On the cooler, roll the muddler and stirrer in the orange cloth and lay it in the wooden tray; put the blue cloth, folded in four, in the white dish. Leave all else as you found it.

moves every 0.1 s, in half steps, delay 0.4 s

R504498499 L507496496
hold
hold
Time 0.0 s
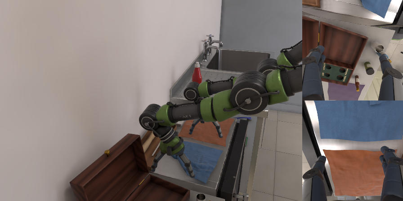C528 R558703538500600500406500533126t500425646i512574647m488574647e619616516 L511684450500600500594500467126t500575645i512426647m488426647e568592424

R503496497
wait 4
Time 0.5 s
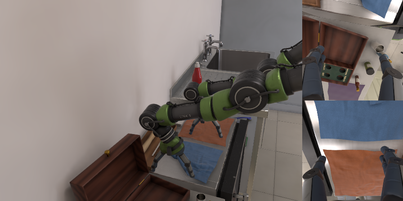C528 R558703538500600500406500533126t500425646i512574647m488574647e619616516 L511684450500600500594500467126t500575645i512426647m488426647e567591424

hold
R499494498500498503500t500501500i500499500m500499500 L507496499501502502500t500499500i500501500m500501500e504508499
R479480494498490507500t500509500i500491500m500491500 L503498510507510505500t500491500i500509500m500509500e510520499
R456462488496480517500t500512500i500488500m500488500 L501500526514520507500t500488500i500512500m500512500e518528500
R428440483492468525500t500511500i500489500m500489500 L498500541520532512500t500489500i500511500m500511500e525540502
R408422476492458533500t500510499i500490499m500490499 L497502552526542515500t500489500i500511500m500511500
R390402470493446541500t500511500i500489500m500489500 L498498562531554518500t500489500i500511500m500511500
R380388461494438545500t500511500i500489500m500489500 L503494568534562521500t500489500i500511500m500511500
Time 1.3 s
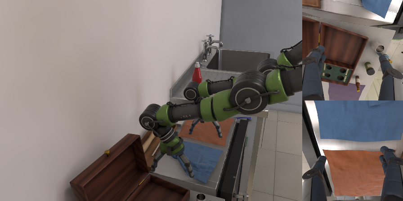C528 R558702537499600499405499532126t500427646i512571647m488571647e619616516 L511684451499600501594501465126t500573646i512428647m488428647e568593424

R378374452496430548500t500512500i500488500m500488500 L513488571535570523500t500489500i500511500m500511500
R381364444497424549500t500511500i500489500m500489500 L523484570534574524500t500489498i500511497m500511497
R393360436502420548500t500511500i500489500m500489500 L533478564529578525500t500495499i500501500m500501500
R406358433505418546500t500511500i500488500m500488500 L541474557528580526500t500489499i500508500m500508500
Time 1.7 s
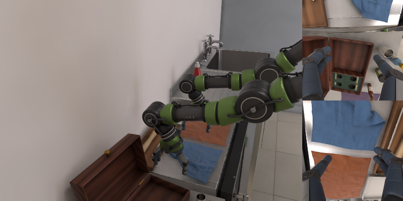C528 R543691534483598493402484511097t500442646i512556647m488556647e616615514 L510685459494599515584513447098t500558646i512443647m488443647e573601424

R423360429508418543500t500512500i500488500m500488500 L553468550523580527500t500496498i500503499m500503499
R438366427511418541500t500512500i500488500m500488500 L559464539521580527500t500491499i500510499m500510499
R453374427517418538500t500505500i500497500m500497500 L570460530515582527500t500501497i500501496m500501496
R466382426520418536500t500507498i500494499m500494499 L574458519512582527500t500498500i500502500m500502500
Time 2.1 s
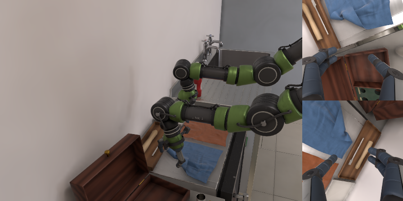C528 R522670525463591480413459473071t500455646i512543647m488543647e613612511 L512683471492593536554535423073t500546645i512455645m488455645e583612424

R482394429524420532500t500504500i500496500m500496500 L580456508508582528500t500504499i500497499m500497499
R491402431527420529500t500506499i500495499m500495499 L582454498505582530500t500503499i500498499m500498499
R504414436531422527500t500514497i500489498m500489498 L586452487500580531500
R512424440534424524500t500502500i500498500m500498500 L588450477497580534500t500501499
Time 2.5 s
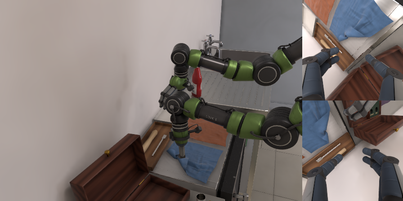C528 R510648513456583465446444437046t500468646i512531647m488531647e610609507 L520677479498587549509549414060t500538643i512461645m488461645e594623421

R523434446537426521500t500498501 L589448466494578534500
R528442450541428520500 L590444458490576535500
R533452459544430518500 L589442448486574536500
R538460465547432515500 L587438439481572537500
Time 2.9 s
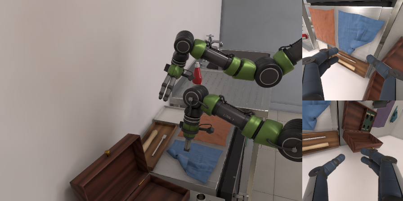C528 R508631502459581457491450414033t500475645i512526646m488526646e609609502 L534670480507586551462549422066t500542642i512459643m488459643e606631417

R542464472549434514500t500499500 L585436430480570538500
R545468475550438513500 L581432423478566539500
R545472482552442511500 L577430418476562539500
R542474488550446510500 L571428416474558538500
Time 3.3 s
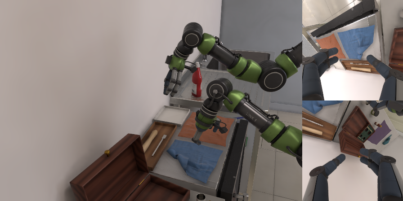C528 R512622494467586461533471410034t500474645i512525646m488525646e611612497 L548662474510590543424535445066t500542642i512459643m488459643e619638410

R540476495547452509500 L562430418475550535500
R537478497543460508500 L554434425476544534500
R531482500539466506500 L545442433479536528500
R527484501532474504500 L537452445483528523500
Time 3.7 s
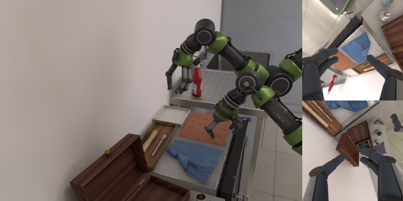C528 R518616490472593475564499423035t500473645i512525646m488525646e615616492 L561651461503596529403510476066t500542642i512459643m488459643e632642401

R518488503521484503500 L524468464489518515500
L513484481494508508500
hold
hold
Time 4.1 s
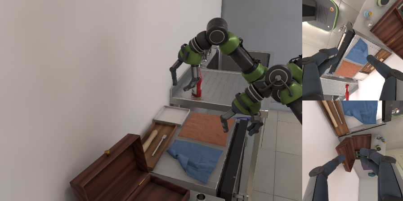C528 R524613489472596492581519444035t500473645i512525646m488525646e619620489 L570640448490598516401489503066t500542642i512459643m488459643e641643394

hold
hold
hold
hold
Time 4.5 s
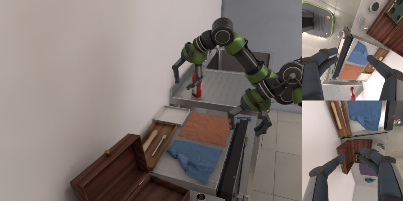C528 R526612490471596499584525452035t500473645i512525646m488525646e620621488 L573636444484598512402483511066t500542642i512459643m488459643e644643391

R507498499 L506498500
L506498500
L506498500
hold
hold
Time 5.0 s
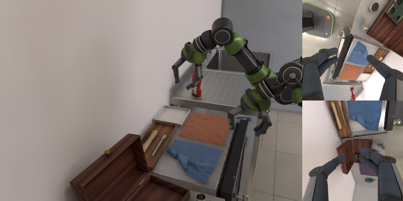C528 R526612490471596499584525452035t500473645i512525646m488525646e620621488 L573636444484598512402483511066t500542642i512459643m488459643e644643391

hold
B502494501
B506483503
B511470505
B515459506
B519450507
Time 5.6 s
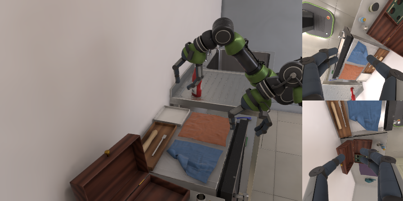C528 R526612490471596499584525452035t500473645i512525646m488525646e621621488 L573636444484598512402483511066t500542642i512459643m488459643e644643391

B521444508
R503498503500498500500 B522442509
B522442510
R504496489 B521445509
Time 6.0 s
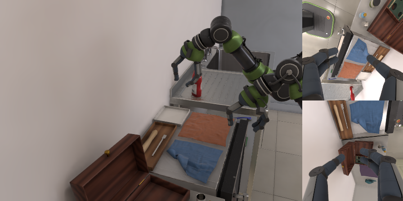C528 R526611498471596499585526453035t500473645i512525646m488525646e620621500 L573636453484598512402483509066t500542642i512459643m488459643e644643402

B518451508
B515460506
B511470505
B507483503
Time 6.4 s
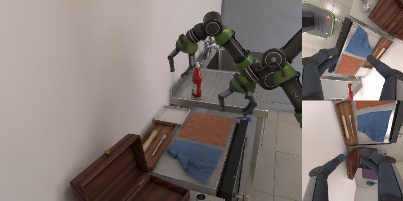C528 R523612523471596498586525456035t500473645i512525646m488525646e617621524 L572636479484598511402483507066t500542642i512459643m488459643e644643428

hold
hold
hold
hold
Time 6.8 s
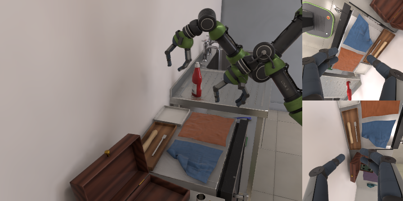C528 R521612539471596497587525458035t500473645i512525646m488525646e615621542 L570636496484598511402483505066t500542642i512459643m488459643e644643446

hold
hold
hold
hold
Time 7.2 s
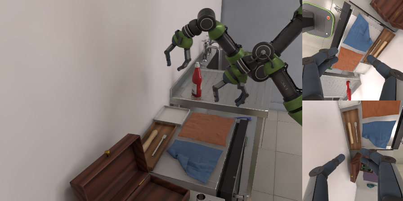C528 R521611538471596498587525458035t500473645i512525646m488525646e615621543 L570636495484598511402483505066t500542642i512459643m488459643e644643447

hold
hold
hold
hold
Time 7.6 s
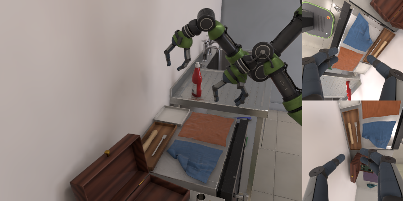C528 R521612539471596497587525458035t500473645i512525646m488525646e615621543 L570636496484598511402483505066t500542642i512459643m488459643e644643447

hold
R503500503 L503500503
R503506500e498506501 L503506500e498508501
R503516500e498518501 L503518500e498518501
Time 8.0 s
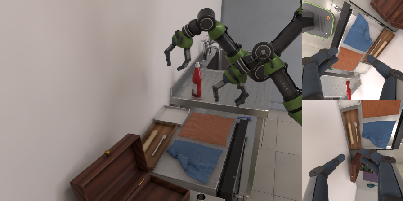C528 R521611539471596498587525458035t500473645i512525646m488525646e615621543 L570636496484598511402483505066t500542642i512459643m488459643e644643447

R504530499e498532501 L504530499e498532501
R503542500e498544501 L503542500e498544501
R503554500e501552502 L503554500e502552499
R503566500e504560502 L501566502e506554495
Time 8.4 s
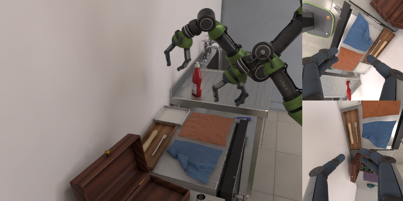C528 R521612539471596497587525458035t500473645i512525646m488525646e615621543 L570636496484598511402483505066t500542642i512459643m488459643e644644447

R503564500e504558502 L501564502e505556496
R503558500e501556502 L503558500e502556499
R503552500e498554501 L503554500e498556501
R503552500e498554501 L503554500e498556501
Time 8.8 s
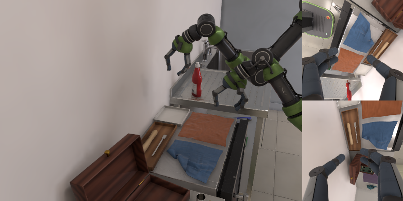C528 R521618539471596497587525458035t500473645i512525646m488525646e615628543 L570643496484598511402483505066t500542642i512459643m488459643e644650447

R503554500e500554500 L503556500e500556500
R503554500e498554501 L503552500e498554501
R503552500e497552500 L503550500e497554503
R503552500e498552501 L503552500e497554503
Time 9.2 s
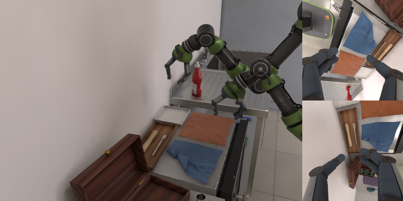C528 R521629539471596497587525458035t500473645i512525646m488525646e616637543 L570653496484598511402483505066t500542642i512459643m488459643e645659446

R503552500e498554501 L503554500e498554501
R503552500e498554501 L503552500e498554501
R503552500e498554501 L503552500e498554501
R503552500e498552501 L503552500e498554501
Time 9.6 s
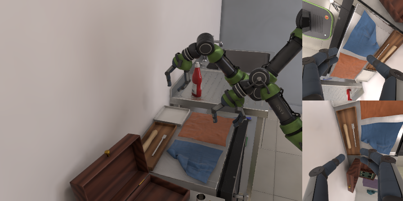C528 R521638539471596497587525458035t500473645i512525646m488525646e616646543 L570662496484598511402483505066t500542642i512459643m488459643e645668446

R503552500e498552501 L503552500e498554501
R503550500e497552500 L503550500e497554503
R503552500e498552501 L502552499e498554501
R503550500e497552500 L502550499e497554503
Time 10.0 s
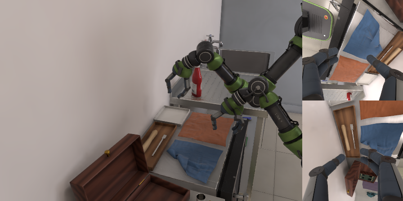C528 R521647539471596497587525458035t500473645i512525646m488525646e616655543 L570671496484598511402483505066t500542642i512459643m488459643e645677446

R503552500e498552501 L503554500e498554501
R503548500e497552500 L503550500e495554504
R501542502e493548501 L501544502e491554508
R501530502e492538499 L501530502e489546509
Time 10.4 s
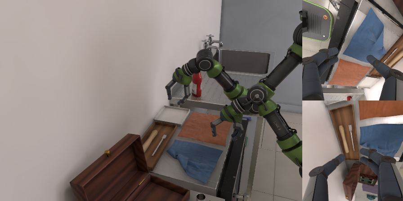C528 R521655539471596497587525458035t500473645i512525646m488525646e616664543 L570680496484598511402483505066t500542642i512459643m488459643e645685446

R503518500 L501518502e491528508
R503508500
hold
hold
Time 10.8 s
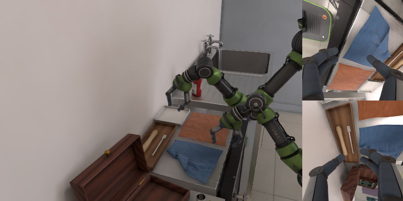C528 R521663539471596497587525458035t500473645i512525646m488525646e616673543 L570687496484598511402483505066t500542642i512459643m488459643e645694447

R487516498502500499500 L477496488500498500500
R471534496503500497500 L448490476500494500500
R451554495503498495500 L411482460500490500500
R437566494505498493500 L386478450500488500500
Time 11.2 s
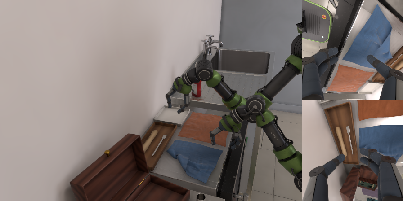C528 R521666539471596497587525458035t500473645i512525646m488525646e615676543 L570690496484598511402483505066t500542642i512459643m488459643e644698447

R428574493506498492500 L370474443498486501500
R426580490508498494500 L364472440498484501500
R426580490508498494500 L364472440498484501500
R430578489508498494500 L367472440500484503500
